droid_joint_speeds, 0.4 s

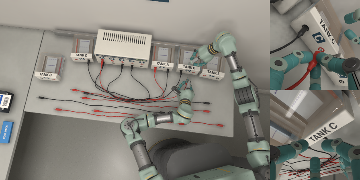R joints 76 15 -37 46 113 -128 -102, 665 -150 133, 2 42 -91, -98 17 6, 25, tips 0 -21 147, 17 10 146, -18 11 147. L joints 66 15 -87 111 33 -86 -82, 565 -96 89, 78 -41 -47, 41 -23 88, 8, tips 0 11 146, 12 -6 146, -10 -5 147. Torso joints 310. Base. Camera 301 273 1242, 24 -6 -97, -23 -97 0

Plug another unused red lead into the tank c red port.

[-0.07, -0.02, 0.01, -0.09, -0.26, 0.21, -0.31, 0.82, 0.000, 0.000, 0.000, 0.000, 0.000, 0.000, 0.000, 0.000, 0.000, -0.14, -0.25, -0.09, -0.44, -0.36, 0.15, 0.12, 1.00, 0.000, 0.000, 0.000, 0.000, 0.000, 0.000, 0.000, 0.000, 0.000, 0.000, 0.000, 0.000, 0.000]
